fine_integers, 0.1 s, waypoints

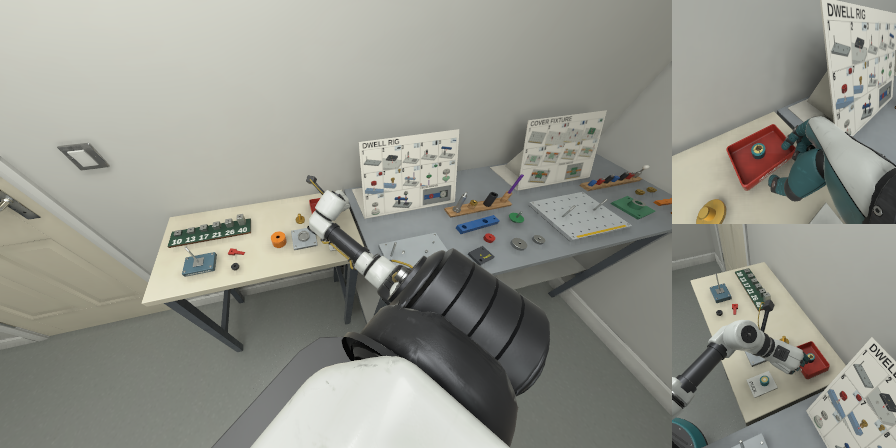R 494 -507 71, 52 1 -86, 2 -100 0, 27, tips 15 17 124, 15 76 125, 6 44 74, -10 40 65, -22 40 59. Base. Head -47 49. Camera 44 -63 694, 44 -48 -76, -74 -68 0
49404,-50662,7086,-30251,-378,-8411,2710,1507,1748,12427,1529,7551,12528,626,4365,7412,-981,4038,6497,-2160,3967,5886,0,0,0,-8266,8531

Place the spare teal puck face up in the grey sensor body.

42725,-47530,6781,-30236,-570,-8124,2784,1517,1719,12431,1533,7606,12533,626,4367,7453,-981,4054,6633,-2060,3867,5986,4,0,2,-8184,8503
